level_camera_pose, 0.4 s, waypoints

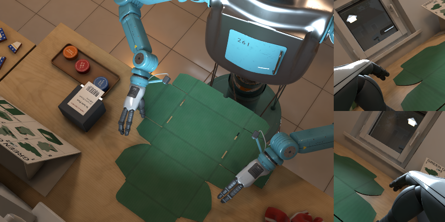R -146 1343 572, -4 86 -50, -47 -46 -75, 96, tips 16 -11 124, 21 106 124, 4 106 125. L 177 1344 341, -46 87 -20, 57 46 68, 96, tips 16 12 122, 21 -106 124, 4 -106 125. Base. Camera 1382, -2 91 42, 100 2 0
R463836393496586450453454425096t500500500i500500500m500500500 L544836335454587480557546568096t500500500i500500500m500500500 B500500500

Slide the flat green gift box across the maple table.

R462836394497587451452456425096t498494497 L543836333454587483559545568096t503501500
